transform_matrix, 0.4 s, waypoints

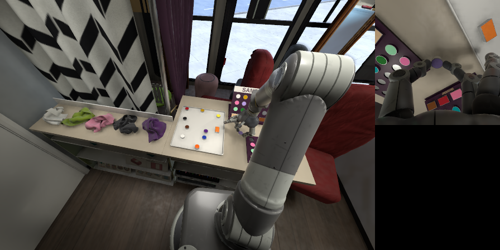R 557 -129 67, 2 2 -100, 74 68 2, 26, tips 0 -27 176, 30 113 166, 0 23 178, -30 113 166. Base. Camera 15 164 772, 62 6 -78, 10 -99 0
matrix: -0.678 0.735 0.015 0.557 0.735 0.678 0.018 -0.129 0.003 0.024 -1.000 0.067; gripper: 0.026; thumb: 0.000 -0.027 0.176; index: 0.030 0.113 0.166; middle: 0.000 0.023 0.178; ring: -0.030 0.113 0.166
base: 0.000 0.000 0.000

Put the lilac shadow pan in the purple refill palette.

matrix: -0.675 0.738 0.010 0.512 0.738 0.674 0.012 -0.216 0.002 0.015 -1.000 0.066; gripper: 0.011; thumb: 0.000 -0.024 0.175; index: 0.030 0.113 0.165; middle: 0.000 0.019 0.177
